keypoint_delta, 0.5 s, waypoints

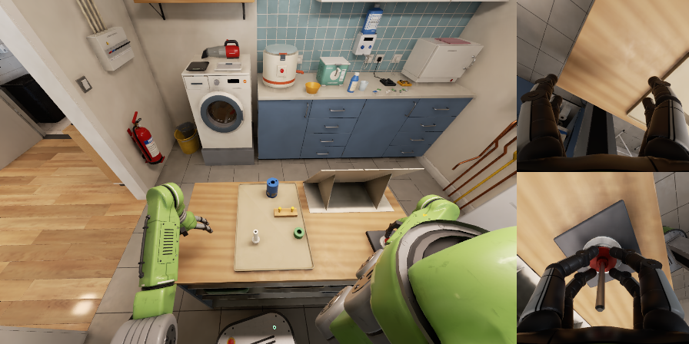R 548 742 299, 1 100 2, -40 2 -92, 14, tips 21 -13 145, 18 17 147, -18 17 147, -18 -18 147. L -258 670 289, 0 100 0, 83 0 55, 126, tips 18 74 147, 18 -74 147, -18 -74 147, -18 74 147. Base. Camera 1649, 0 73 68, 100 0 0

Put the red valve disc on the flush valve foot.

R500500500509500521491500479t497487502i500510499m500510500r500492499 L500500500 B500500500
